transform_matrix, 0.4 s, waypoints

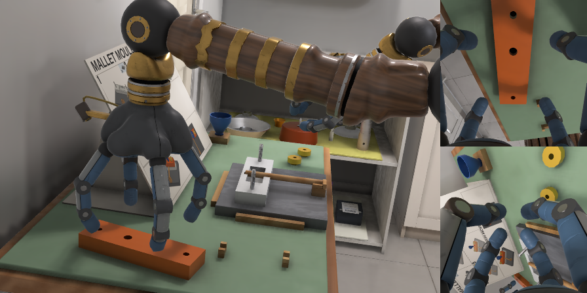R 585 -241 127, 71 10 -70, -49 78 -39, 36, tips 0 -28 179, 27 0 179, 0 28 179, -28 0 179. L 665 300 77, 0 0 -100, 73 -68 0, 130, tips 0 75 179, 74 0 179, 0 -74 179, -74 0 179. Camera 249 994 470, 38 -87 -32, -90 -42 8
right matrix: -0.511 -0.489 0.707 0.585 -0.615 0.782 0.096 -0.241 -0.601 -0.386 -0.700 0.127; gripper: 0.036; thumb: 0.000 -0.028 0.179; index: 0.027 0.000 0.179; middle: 0.000 0.028 0.179; ring: -0.028 0.000 0.179
left matrix: 0.680 0.733 0.003 0.665 0.733 -0.680 0.004 0.300 0.005 0.000 -1.000 0.077; gripper: 0.130; thumb: 0.000 0.075 0.179; index: 0.074 0.000 0.179; middle: 0.000 -0.074 0.179; ring: -0.074 0.000 0.179

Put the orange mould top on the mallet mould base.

right matrix: -0.511 -0.489 0.707 0.584 -0.615 0.783 0.097 -0.241 -0.601 -0.386 -0.700 0.127; gripper: 0.037
left matrix: 0.680 0.733 0.003 0.666 0.733 -0.680 0.003 0.300 0.004 0.000 -1.000 0.058; gripper: 0.115; thumb: 0.000 0.066 0.179; index: 0.066 0.000 0.179; middle: 0.000 -0.066 0.179; ring: -0.066 0.000 0.179
